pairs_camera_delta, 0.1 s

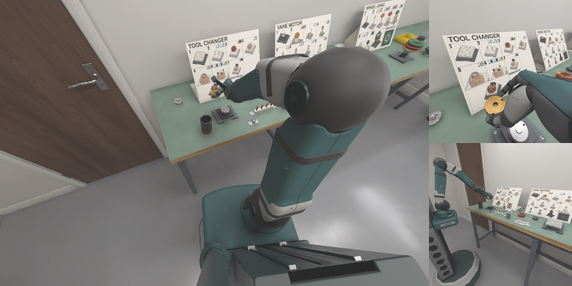R 11 -252 727, -58 10 81, 50 -74 45, 30, tips 14 13 124, 15 71 125, 6 45 63. Base. Camera 1483, 0 -52 -85

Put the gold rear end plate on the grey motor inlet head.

position x=+41 y=+31 z=+16 rotation rx=-0.5 ry=+2.1 rz=+3.4 grip=-15 thumb thumb_x=+2 thumb_y=+11 thumb_z=-1 index index_x=+1 index_y=-11 index_z=-2 middle middle_x=+0 middle_y=+0 middle_z=+0
